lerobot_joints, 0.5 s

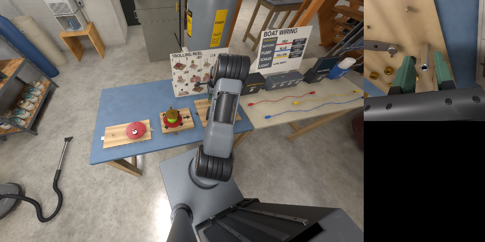R joints 32 43 90 0 47 77, 492 -274 899, 0 0 -100, 94 -34 0, 32. Torso joints 522. Base. Head -22 58. Camera 4 141 1536, 49 -20 -85, -37 -93 0
{"j1.pos": 32.4, "j2.pos": 43.4, "j3.pos": 89.5, "j4.pos": 0.0, "j5.pos": 47.2, "j6.pos": 77.4, "grip.pos": 34, "t1.pos": 522.5, "forward.pos": 0.0, "left.pos": 0.0, "turn_left.pos": 0.0, "pan.pos": -22.0, "tilt.pos": 58.0}

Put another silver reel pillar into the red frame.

{"j1.pos": 32.4, "j2.pos": 43.3, "j3.pos": 89.5, "j4.pos": 0.0, "j5.pos": 47.3, "j6.pos": 77.0, "grip.pos": 0, "t1.pos": 522.5, "forward.pos": 0.0, "left.pos": 0.0, "turn_left.pos": 0.0, "pan.pos": -21.9, "tilt.pos": 58.0}
